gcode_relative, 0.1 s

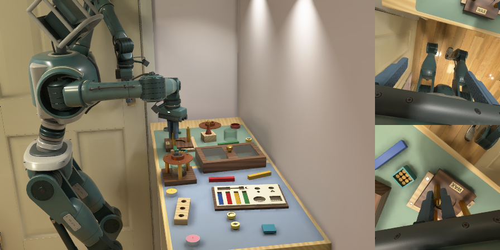R 435 -32 923, 0 0 -100, -74 68 0, 13. L 264 117 1060, 0 0 -100, 0 -100 0, 110. Base. Camera 281 -1812 1594, 11 94 -33, 99 -13 -3

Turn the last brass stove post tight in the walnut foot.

T1 G91 G1 X0.0 Y0.0 Z0.0 A0.0 B0.0 C-0.2 S9.1
